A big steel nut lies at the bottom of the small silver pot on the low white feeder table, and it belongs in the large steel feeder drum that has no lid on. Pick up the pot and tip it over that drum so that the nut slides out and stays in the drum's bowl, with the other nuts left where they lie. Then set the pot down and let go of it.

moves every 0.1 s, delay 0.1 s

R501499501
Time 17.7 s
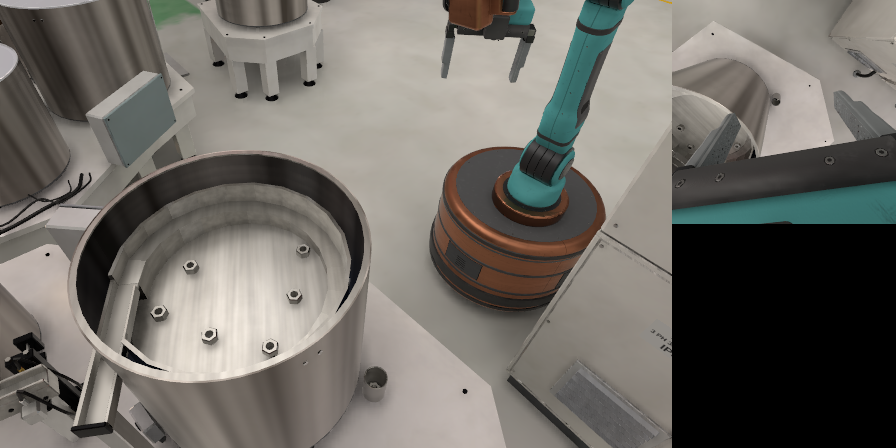C547 R566595433500600500599500488110

R500502498499501500500
R498508493497503501500
R495516487494506501500
R493523481491509502500
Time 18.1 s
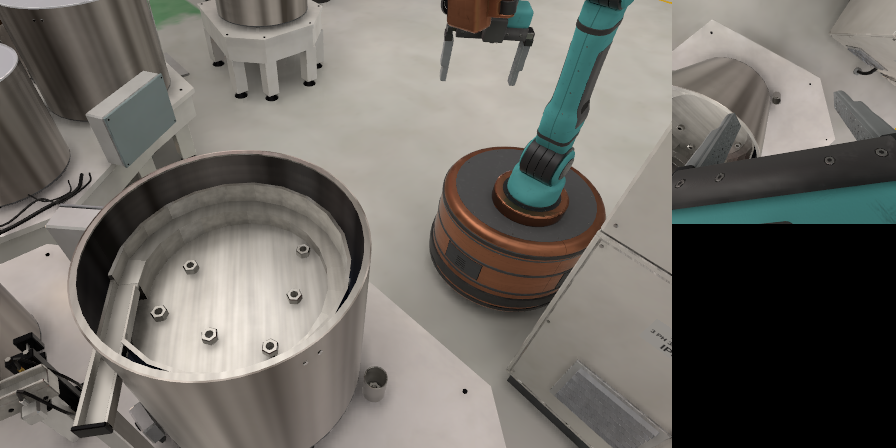C547 R566597432500600498599500486110

R491530476488511503500
R490535472485513504500
R489538470484515505500
R489540469483516505500
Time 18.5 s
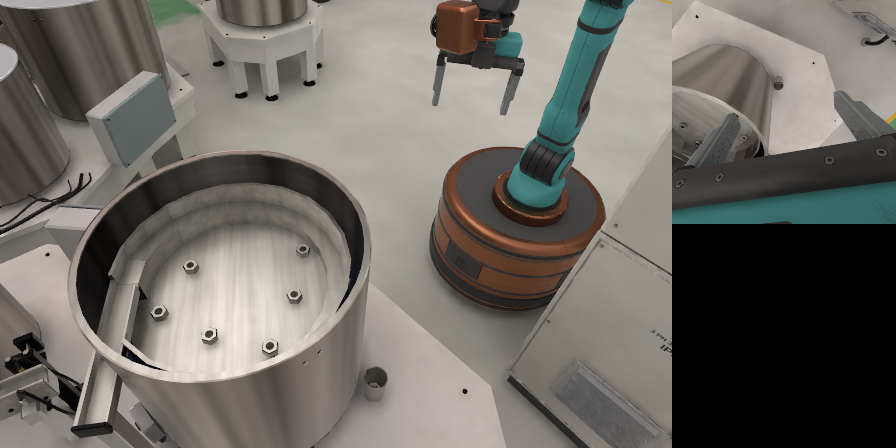C547 R562608423496599485596500473110

R489541469483516506500
R489541470483516507500
R489540472483517509500
R490540473484517509500
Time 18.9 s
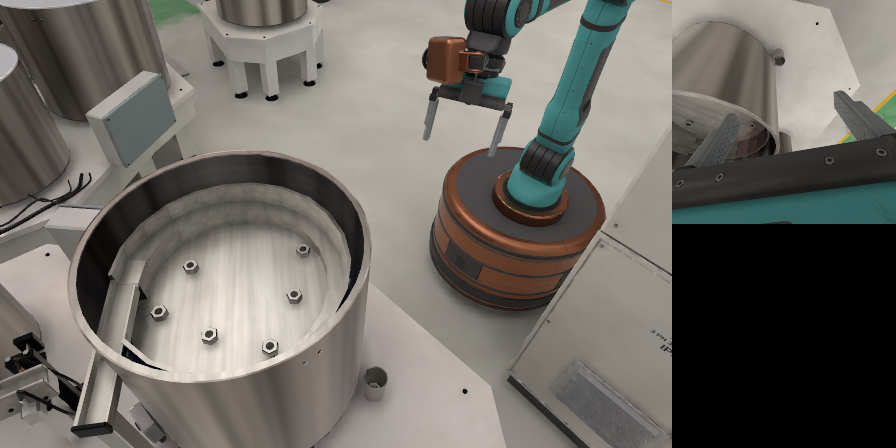C547 R558622413485594469590500456110

R490540474485517510500
R490542474486517510500
R491543474486518511500
R491544475487518511500
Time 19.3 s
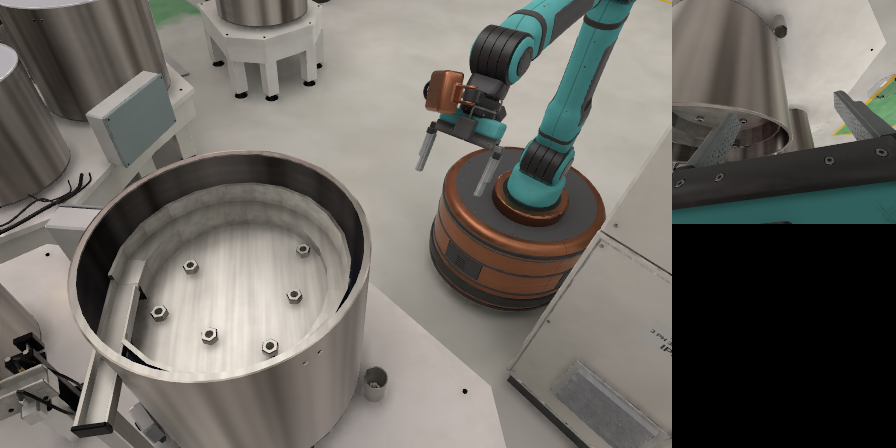C547 R554637403466584458578500437110

R492545475489519511500
R492547475490519510500
R493549475492519510500
R494551476493519509500
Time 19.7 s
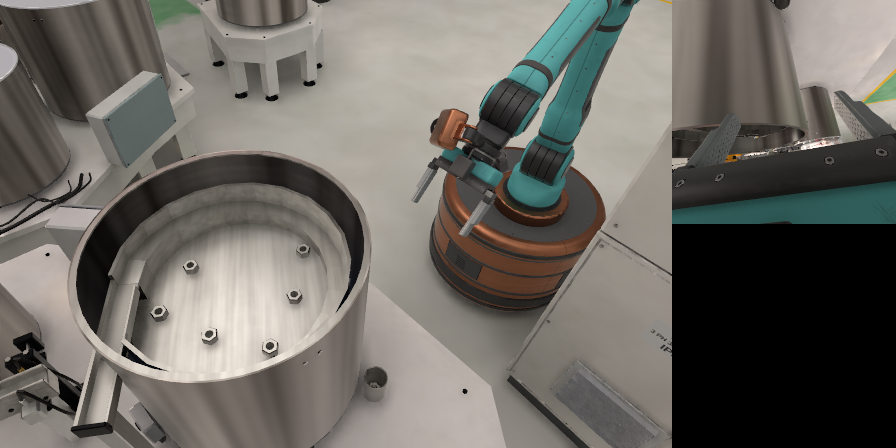C547 R551651396450576458564500423110

R495553476495519507500
R496556477496520505500
R496559477498520503500
R497560478499520502500
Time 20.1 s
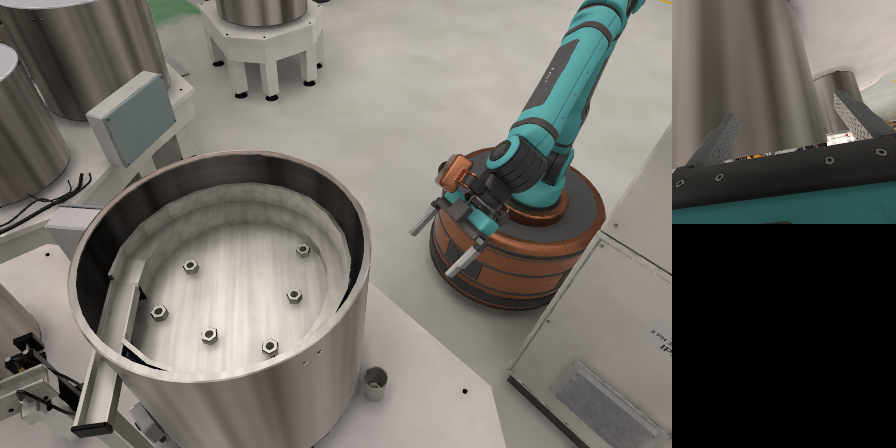C547 R549670388436569467546500411110

R497562479499519501500
R498563479499518501500
R499564480500517500500
R500565480500515500500
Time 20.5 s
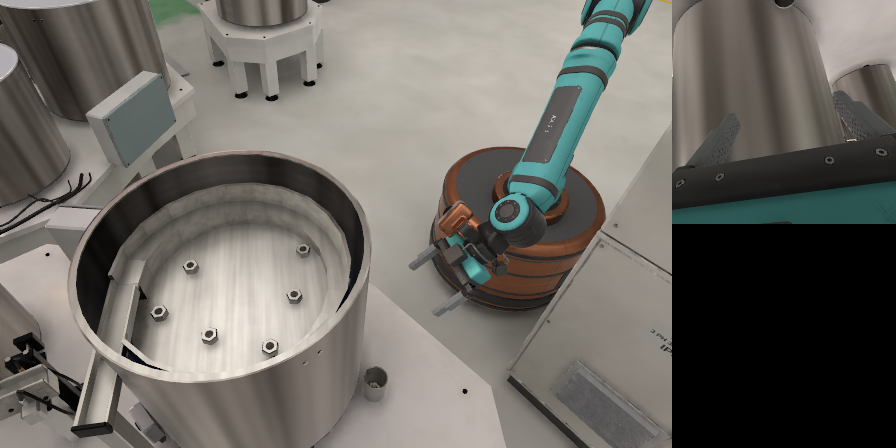C547 R548691380429568481526500403110

R500566481500514500500
R500566482500512500500
R500567484500510500500
R500567485500508500500
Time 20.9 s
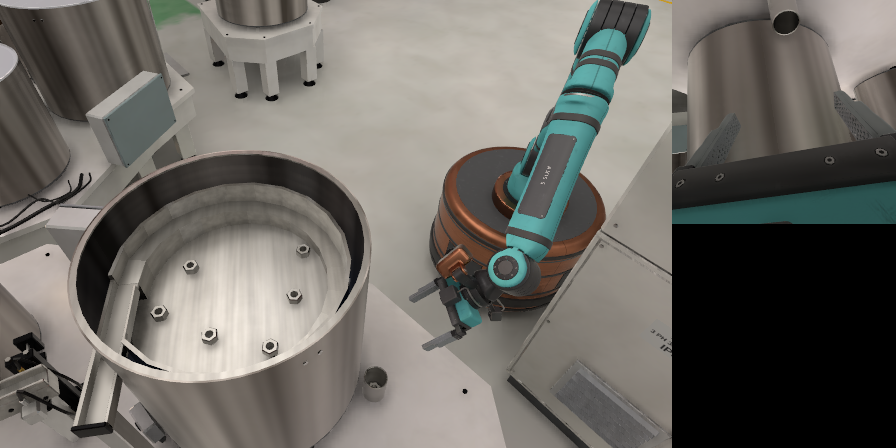C547 R548713374427568493510500401110

R500567486500506501500
R499567486
R497564489500502500500
R496559491
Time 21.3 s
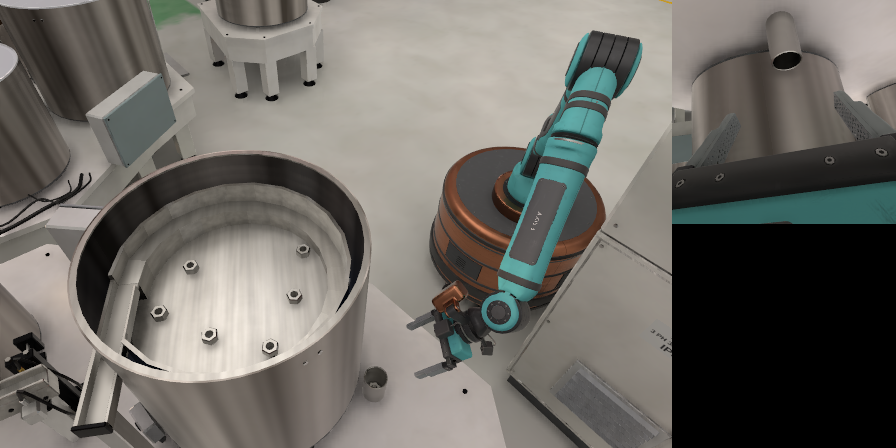C547 R547738368427568498503500400110

R495551494
R494544496
R494535498
R494528499
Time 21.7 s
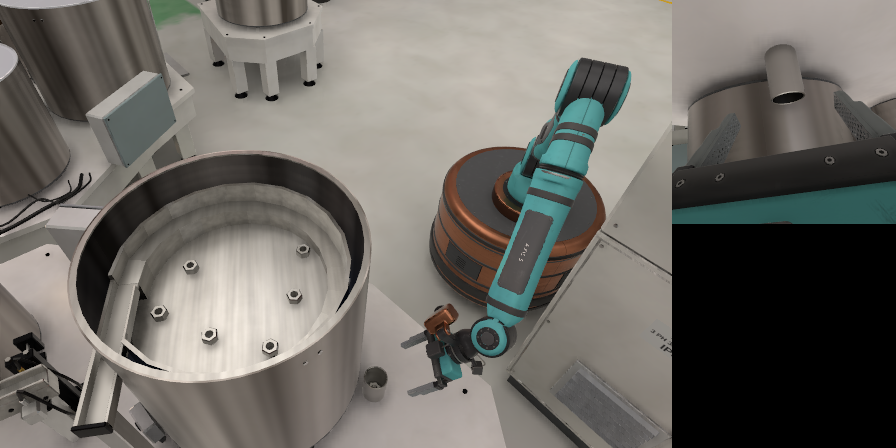C547 R545753367427568498503500400110

R496518500
hold
hold
hold
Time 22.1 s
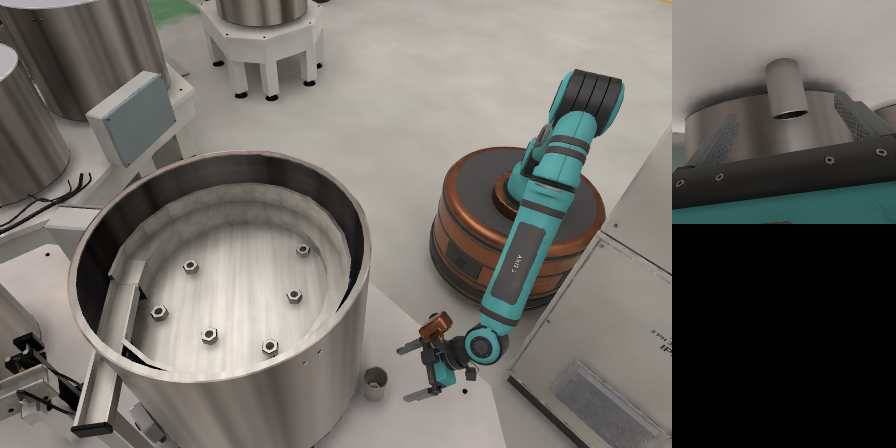C547 R544759366427568498503500400110

hold
hold
hold
R501497501
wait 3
R500499500
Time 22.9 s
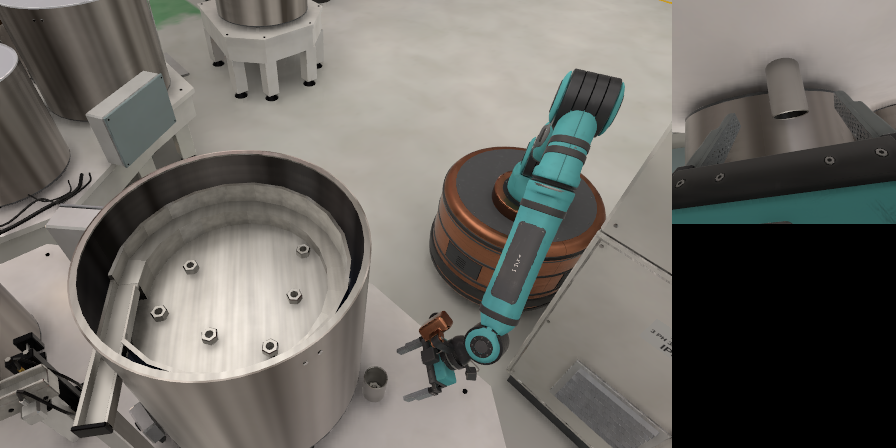C547 R544759366427568498503500400110

R495503499500501503500
R488508497500502505490
R479515496500503508500
R472518497500503511487
R468520498500504512500
